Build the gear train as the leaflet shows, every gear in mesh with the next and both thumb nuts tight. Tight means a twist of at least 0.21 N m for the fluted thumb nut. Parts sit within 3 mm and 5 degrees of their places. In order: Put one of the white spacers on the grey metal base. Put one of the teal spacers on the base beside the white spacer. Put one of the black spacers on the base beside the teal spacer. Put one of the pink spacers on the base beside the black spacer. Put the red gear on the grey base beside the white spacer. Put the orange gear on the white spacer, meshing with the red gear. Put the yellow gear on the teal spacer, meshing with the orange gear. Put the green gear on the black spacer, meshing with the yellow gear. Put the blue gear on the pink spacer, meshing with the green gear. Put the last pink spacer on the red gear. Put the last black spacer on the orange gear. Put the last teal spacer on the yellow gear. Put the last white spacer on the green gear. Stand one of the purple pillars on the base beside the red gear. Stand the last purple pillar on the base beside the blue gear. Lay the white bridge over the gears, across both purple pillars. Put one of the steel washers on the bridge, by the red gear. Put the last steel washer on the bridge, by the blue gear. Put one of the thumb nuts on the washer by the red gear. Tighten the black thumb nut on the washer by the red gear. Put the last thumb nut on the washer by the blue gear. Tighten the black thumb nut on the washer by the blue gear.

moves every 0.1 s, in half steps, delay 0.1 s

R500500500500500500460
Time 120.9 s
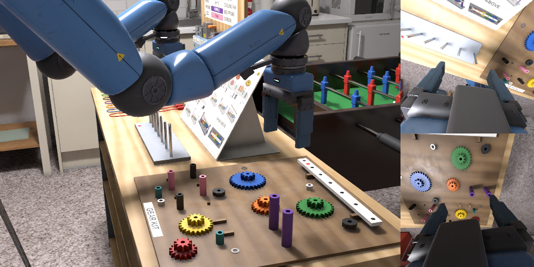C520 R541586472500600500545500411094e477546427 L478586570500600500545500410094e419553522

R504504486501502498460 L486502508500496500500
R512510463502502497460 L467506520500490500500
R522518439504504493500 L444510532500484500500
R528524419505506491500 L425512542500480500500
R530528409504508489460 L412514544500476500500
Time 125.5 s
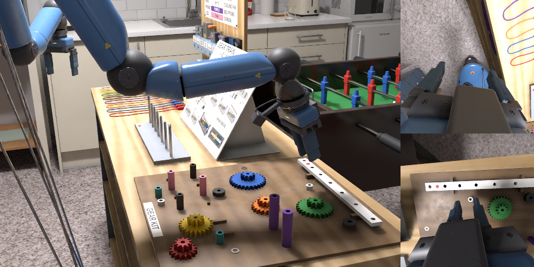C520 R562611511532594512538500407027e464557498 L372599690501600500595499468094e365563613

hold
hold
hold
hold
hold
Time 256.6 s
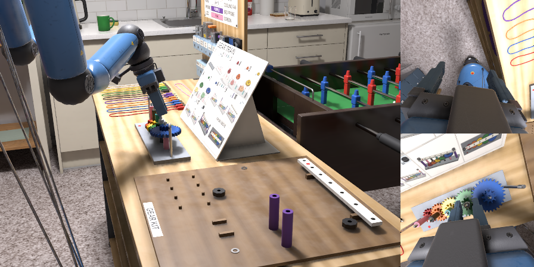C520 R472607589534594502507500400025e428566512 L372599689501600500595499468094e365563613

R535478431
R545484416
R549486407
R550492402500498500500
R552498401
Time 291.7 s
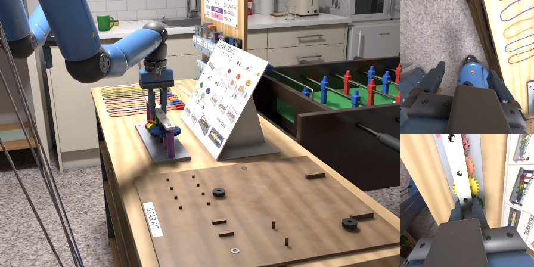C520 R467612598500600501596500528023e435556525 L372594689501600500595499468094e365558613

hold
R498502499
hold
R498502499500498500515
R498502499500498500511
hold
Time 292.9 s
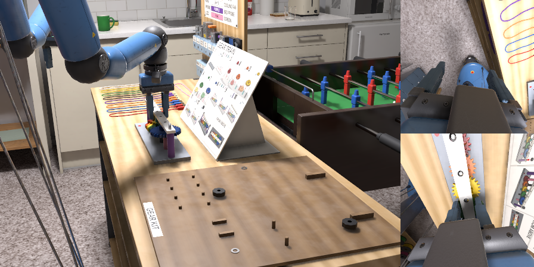C520 R467614598500600500596500529034e435556525 L372594689501600500595499468094e365558613

R505458484500504500500
R509468469500506500491
R516478447499510502500
R523482424499514502500
R528486408500518500500
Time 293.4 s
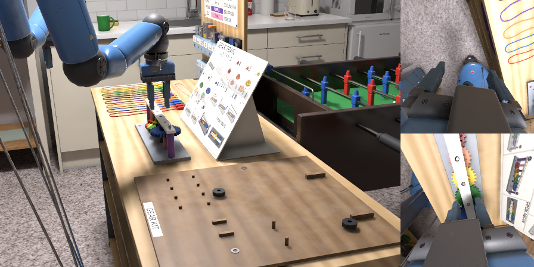C520 R469604591500600500597500524034e435558520 L372594689501600500595499468094e365558613

R530488399500520500500
R531492398500520500500
R531494398498520499500
R531498398498520499500
R531504398498520499500
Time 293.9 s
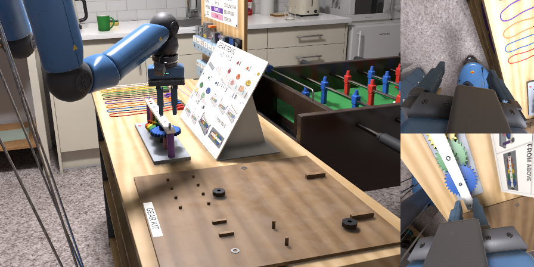C520 R478601564500600501600500506025e429562503 L372594689501600500595499468094e365558613

R531510398497520500500
R533514399497522500500
R534518397498522499500
R534518397498520499500
R531518398498520499500
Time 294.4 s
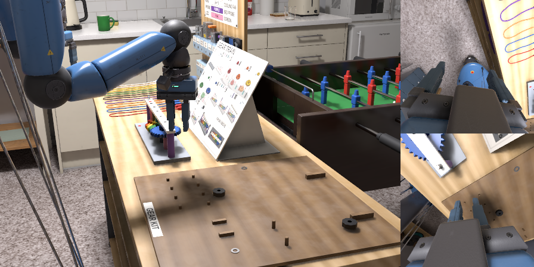C520 R487605533500600501599500484025e419562494 L372594689501600500595499468094e365558613

R533518399498520499500
R531518398498520499500
R534518397498520499500
R534518397498520499500
R534518397497520500500
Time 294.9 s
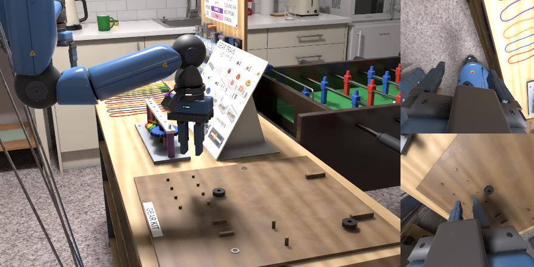C520 R496609505500600501594500466025e418562495 L372594689501600500595499468094e365558613

R534518397497520500500
R535518396498520499500
R532518396498520499500
R532518396498520499500
R534518395497520500500
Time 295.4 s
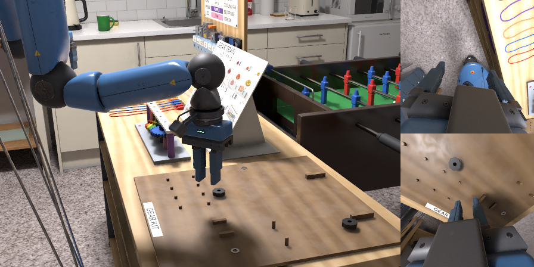C520 R504614480500600501587501450025e425562495 L372594689501600500595499468094e365558613

R535518396497520500500
R534516397498520499500
R532516403498520499500
R526512421497516500500
R517508445497510500500
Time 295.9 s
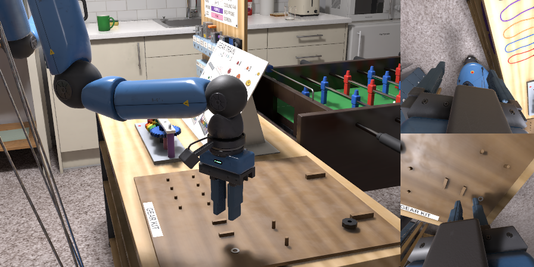C520 R513619451500600501574501433025e442559485 L373594689501600500595499468094e365558613

R509504472
hold
hold
hold
R503518500
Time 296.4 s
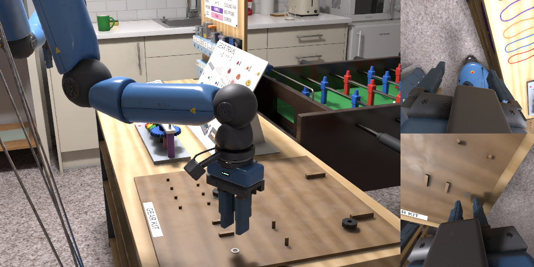C520 R514620445500600500572500431025e444559484 L372594689501600500595499468094e365558613

R503536500
R500544500
R500542500
R500532500
R500522500
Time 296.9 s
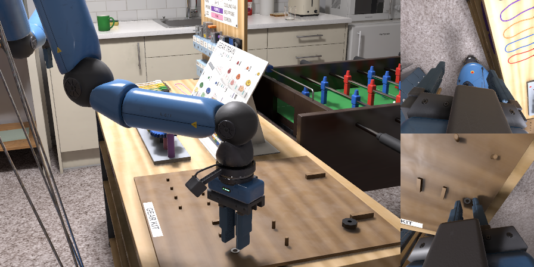C520 R515630445500600500572500431025e445558483 L373594689501600500595500468094e365558613

R499514502
R500506500
hold
hold
R500500500500500500490
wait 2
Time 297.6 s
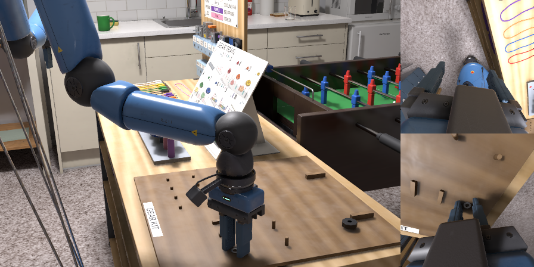C520 R515632445500600500572500431025e446558483 L372594689501600500595500468094e365558613

hold
hold
R498502499
R498500499500500500495
hold
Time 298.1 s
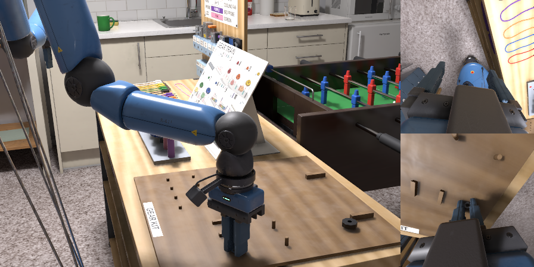C520 R515632445500600500572500431014e446558483 L372594689501600500595499468094e365558613

hold
hold
hold
R500478503
R498458506
R495456516
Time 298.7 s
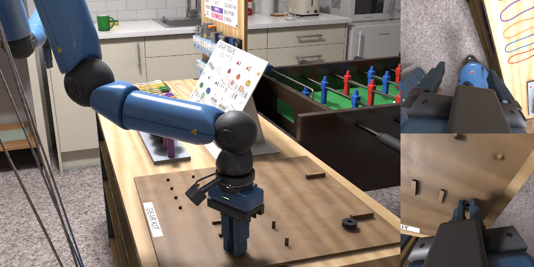C520 R515629446500600500572500431014e444559484 L373594689500600500595500468094e365558613

R491464531
R483470555
R476476577
R472480592
R470480601
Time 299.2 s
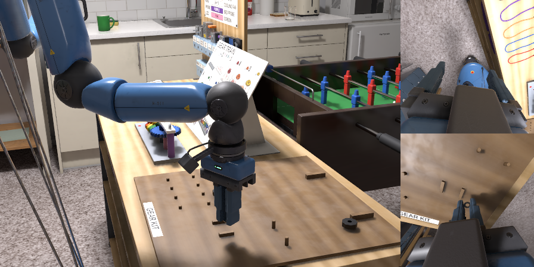C520 R510620460500600499572499431014e434561491 L373594689500600500595500468094e365558613

R468480604
R468480604
R469480602
R469480602
R469482602
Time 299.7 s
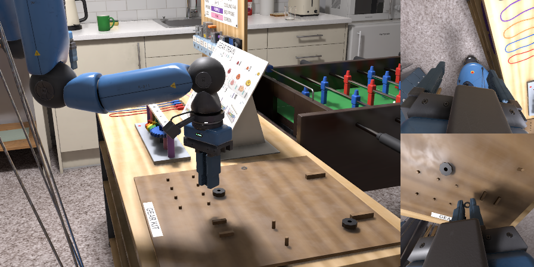C520 R501614488500600499572499431014e421562496 L372594689500600500595500468094e365558613

R470482604
R469480605
R468480604
R468480604
R470480604
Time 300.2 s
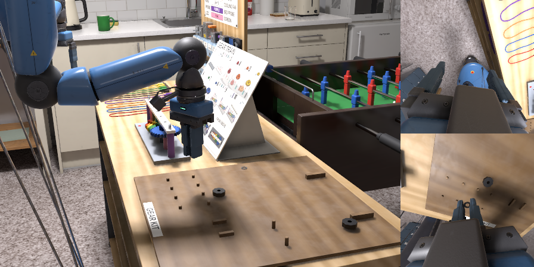C520 R492609517500600499572499431014e417562493 L372594689500600500595500468094e365558613

R470480604
R469480605
R469480605
R469480605
R471484606
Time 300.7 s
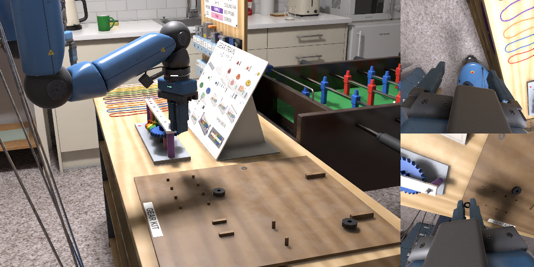C520 R484603545501600499572499431014e424562497 L372594689500600500595500468094e365558613

R471488606
R468492607
R468496607
R470498608
R470500608
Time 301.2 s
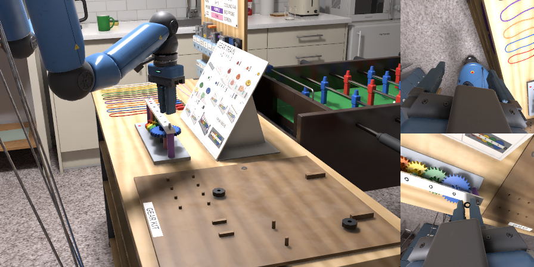C520 R476601571500600499572499431014e431561507 L373594689500600500595500468094e365558613

R470500608
R470498608
R470498608
R467498608
R467498608
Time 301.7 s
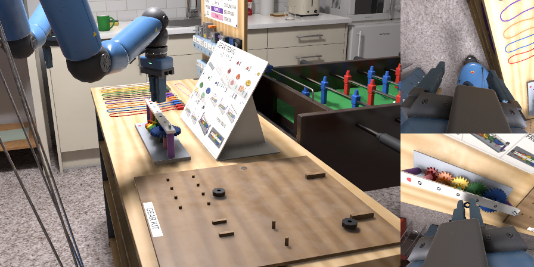C520 R467601600500600499572499431014e436555527 L372594689500600500595500468094e365558613

R469498608
R471500606
R470500601
R476502580
R484504556
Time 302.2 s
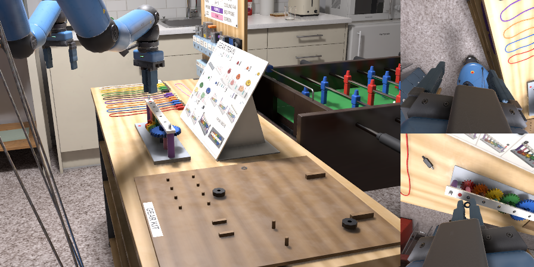C520 R458602630500600499572499431014e438538555 L372594689500600500595500468094e365558613

R492504529
hold
hold
hold
R502512501
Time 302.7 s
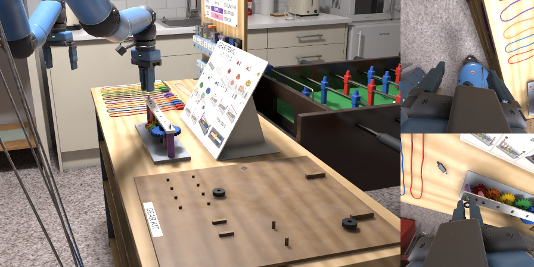C520 R456602636500600500572500431014e438535558 L372594689501600500595500468094e365558613

R503524502
R503526502
R502522501
R501520498
R500518497
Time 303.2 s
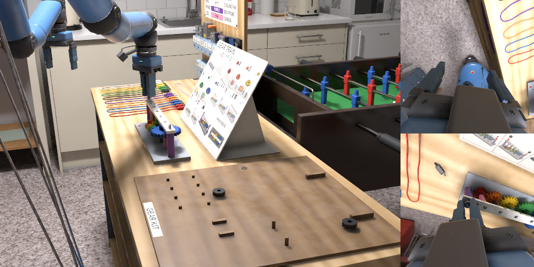C520 R457608636500600500572500431014e438533560 L372594689501600500595499468094e365558613

R500510500
hold
R500500500
hold
hold
hold
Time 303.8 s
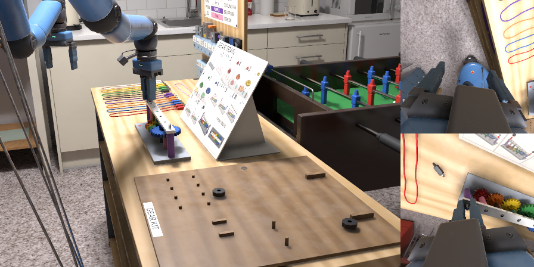C520 R457610636500600500572500431014e438533560 L372594689501600500595500468094e365558613

hold
R498500499
hold
hold
hold
R500500500500500500515
R500500500500500500510
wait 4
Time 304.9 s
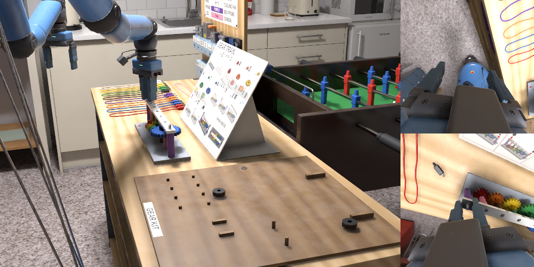C520 R457610636500600500572500431024e438533560 L372594689501600500595499468094e365558613

R501488498
R501468496
R503458490
R509464482
R519478466
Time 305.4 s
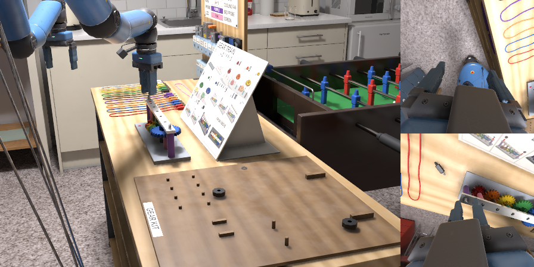C520 R457604635500600500572500431024e438536558 L372594689501600500595499468094e365558613

R529490446
R536500427
R545506413
R547508407
R546510404
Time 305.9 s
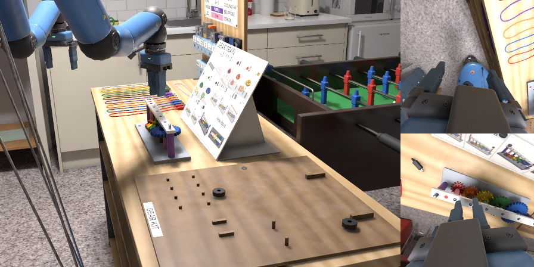C520 R467602617500600501572500431024e439547543 L373594689501600500595499468094e365558613

R548510406
R548510408
R549510407
R551510408
R553510409
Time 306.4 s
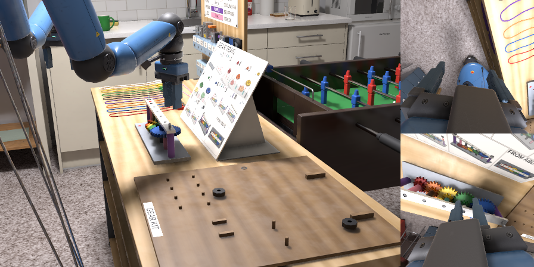C520 R480605591500600501572501431024e439556524 L372594689501600500595499468094e365558613

R554512410
R557516413
R561518415
R564520421
R566524425
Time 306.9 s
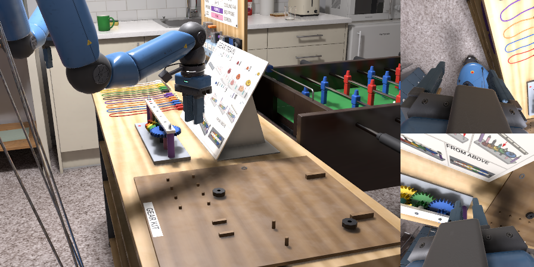C520 R496609567500600501573501431024e439559512 L372594689501600500595499468094e365558613

R571526428
R575528429
R579528434
R581526441
R571522454
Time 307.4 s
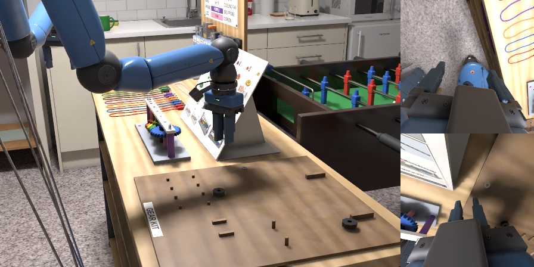C520 R516617547500600500573501431024e445558509 L372594689501600500595499468094e365558613

R554516466
R533508480
R515502494
R503498500
hold
